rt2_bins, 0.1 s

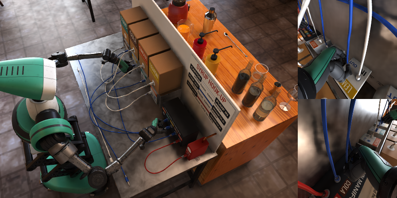R 655 -279 851, 84 -19 -51, 0 94 -35, 0, tips 18 36 106, 19 55 109, 7 44 67, -9 40 59, -21 40 53. L 651 273 858, 85 23 -47, 2 89 46, 0, tips 18 -35 107, 19 -56 109, 7 -44 66, -10 -41 58, -21 -39 53. Base. Camera 290 -859 2192, 22 51 -83, 91 -41 0

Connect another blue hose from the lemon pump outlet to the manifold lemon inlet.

0 128 128 128 128 128 128 255 128 128 128 128 128 128 128 128 128 128 128 128 128 128 128 128 128 128 128 128 128 254 128 128 128 128 128 128 128 128 128 128 128 128 128 128 128 128 128 128
